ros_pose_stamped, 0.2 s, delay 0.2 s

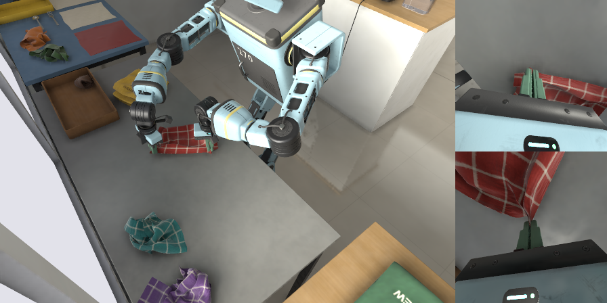R 611 -4 41, 0 -1 -100, -9 100 -1, 2. L 421 121 40, 0 1 -100, 84 -54 0, 2. Base. Camera 845 805 954, -39 -52 -76, -80 60 0
right_pose: {position: {x: 0.6110, y: -0.0042, z: 0.0413}, orientation: {x: -0.047, y: 0.999, z: -0.007, w: 0.002}}
right_gripper: {position: 0.0023}
left_pose: {position: {x: 0.4214, y: 0.1211, z: 0.0400}, orientation: {x: -0.877, y: -0.480, z: 0.000, w: 0.003}}
left_gripper: {position: 0.0016}
base: {forward: 0.0000, left: 0.0000, turn_left: 0.000}

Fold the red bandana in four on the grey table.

right_pose: {position: {x: 0.6158, y: 0.0041, z: 0.0225}, orientation: {x: -0.068, y: 0.998, z: -0.007, w: 0.001}}
right_gripper: {position: 0.0031}
left_pose: {position: {x: 0.4263, y: 0.1296, z: 0.0204}, orientation: {x: -0.877, y: -0.480, z: -0.001, w: 0.003}}
left_gripper: {position: 0.0028}
base: {forward: 0.0000, left: -0.0001, turn_left: 0.000}
